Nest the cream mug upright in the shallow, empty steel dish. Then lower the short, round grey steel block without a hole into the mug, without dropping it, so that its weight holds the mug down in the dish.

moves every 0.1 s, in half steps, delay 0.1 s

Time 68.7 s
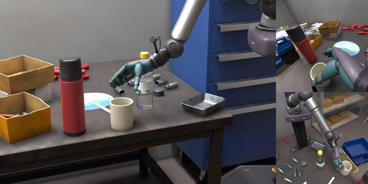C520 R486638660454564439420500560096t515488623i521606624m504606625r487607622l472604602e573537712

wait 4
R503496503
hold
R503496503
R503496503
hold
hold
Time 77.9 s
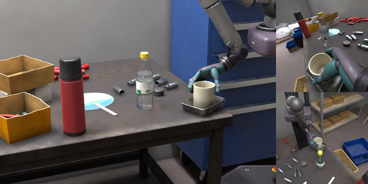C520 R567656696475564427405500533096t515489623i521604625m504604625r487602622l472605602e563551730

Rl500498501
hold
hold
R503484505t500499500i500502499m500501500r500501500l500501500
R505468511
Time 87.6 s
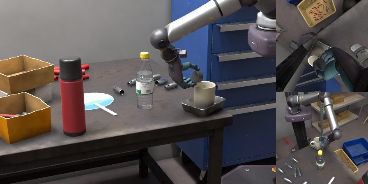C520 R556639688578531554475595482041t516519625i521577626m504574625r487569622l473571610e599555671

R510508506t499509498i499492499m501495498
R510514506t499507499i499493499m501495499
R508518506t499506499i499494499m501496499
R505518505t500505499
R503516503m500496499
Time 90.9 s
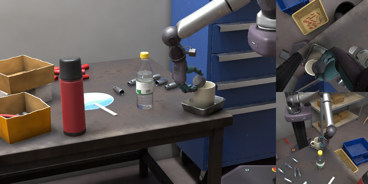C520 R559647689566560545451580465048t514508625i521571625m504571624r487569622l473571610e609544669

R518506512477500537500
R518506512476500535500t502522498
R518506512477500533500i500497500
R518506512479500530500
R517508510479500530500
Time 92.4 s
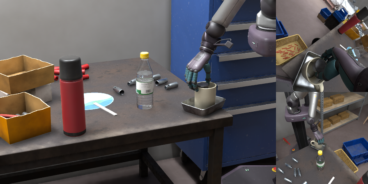C520 R563652692509599506418511444046t515513625i521575625m503573625r487569622l473571610e617524679

R501528504
R501532502
R501532502500500500500
R502532501m501497500
R502532501
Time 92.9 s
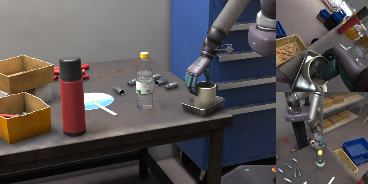C520 R563658692509599506418510443046t514513625i521575625m504572625r487569622l473571610e614531675

R502532501
R502532501m500497499
R502532501i500490498
R502532501t503514498i500489498m500497499r500499500l500498500
R502526501t501509498m500496500r500496500l500496500
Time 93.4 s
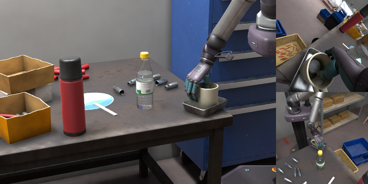C520 R563665692509599506418511443026t515527623i521567624m504569624r487569622l473571610e611538671

R501520502i500498500r500496500l500495500
R501520502t500506499m500497500
Ri500498500m500498500r500498500
R502520499t500505500r500498500l500499500
Ri500497500m500499500l500499500
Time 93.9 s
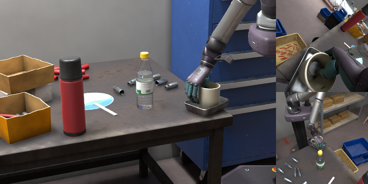C520 R563666692510599506418511444019t516532621i521566624m504565624r487564622l473566610e610539671

Rm500499500
Rt500504500i500496499l500499500
Rt500504500m500499500r500499500l500499500
hold
hold
Rt500504500
hold
hold
Ri500495499l500499500
hold
hold
Rt500505500
hold
hold
Rm500499500
hold
Rr500499500
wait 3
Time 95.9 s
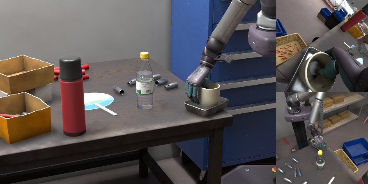C520 R563666692510599506418512444017t516532622i521566625m504563624r487561622l473563610e610539671

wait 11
R502512501t500504500i500496499m500501500r500501500
R502506501t499499502i500499500m500504501r500505500l499504500e509514487
R502502501t499493502i500504500m500507501r500509500l499508500
R503498503t499491502i500505501m500507501r500509500l500509500
R503494503t499489502i500505500
R503488503t499489502
R502478501i500501500
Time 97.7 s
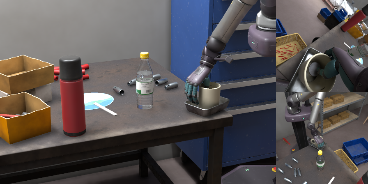C520 R564666692509599506418511443032t515524624i521571625m504570625r487571622l473573610e611538671

R501466502t500499500
R501452504t500502500
R501438504i500499500e523436533
R501424502
R502414501t500495500i500506500m500507500r500506500l500507500
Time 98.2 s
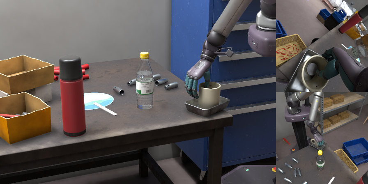C520 R563656692509599506418511443034t515522625i521571625m504571625r487571622l473573610e615527677

R502408501t500487500i500513500m500514500r500513500l500514500
R501408502r500512500
R501426504e535428571
R501452502e525456549
R502476501
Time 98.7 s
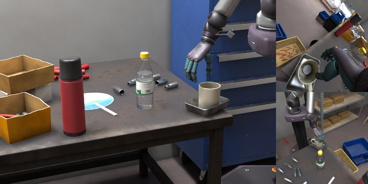C520 R563639692509599506418511443059t515510625i521583625m504584625r487584622l473587610e623509692

hold
hold
hold
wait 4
R502502501
hold
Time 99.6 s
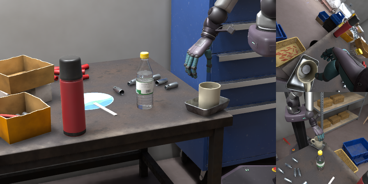C520 R563637692509599506418511443060t515509625i521584625m504584625r487584622l473587610e623508694

hold
hold
R501498502
hold
hold
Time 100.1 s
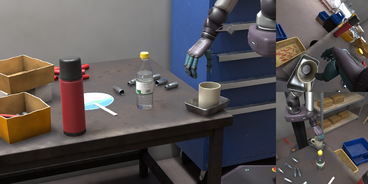C520 R563637692509599506418511443060t515509625i521584625m504584625r487584622l473587610e623508694

hold
hold
hold
hold
hold
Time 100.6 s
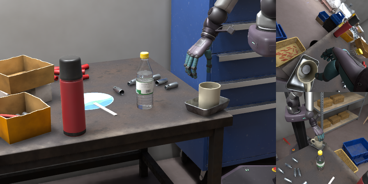C520 R563637692509599506418511443060t515509625i521584625m504584625r487584622l473587610e623508694

done
